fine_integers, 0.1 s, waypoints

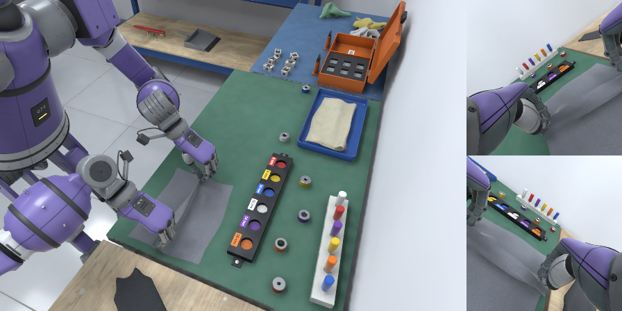R 427 -92 50, 4 0 -100, 100 1 4, 0, tips 15 42 124, 21 53 125, 4 52 125, -13 52 121. L 427 100 50, 4 0 -100, -100 -1 -4, 0, tips 16 -44 123, 21 -57 125, 4 -55 124, -13 -52 122. Base. Camera 736 -380 731, -28 62 -73, 91 40 0
42728,-9171,4982,21902,22182,433,0,1485,4153,12386,2130,5284,12549,386,5192,12463,-1270,5233,12145,42675,10026,4973,-22115,21902,-400,0,1586,-4358,12274,2125,-5655,12525,435,-5475,12386,-1257,-5178,12152,0,0,0

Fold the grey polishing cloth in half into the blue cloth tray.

42546,-9252,4982,21925,22214,305,1133,1482,3295,12462,2126,6104,12543,386,6030,12509,-1271,6083,12142,42492,9945,4973,-22174,21961,-348,0,1579,-4885,12055,2081,-5074,12322,439,-5443,12381,-1258,-5233,12153,-41,90,-1
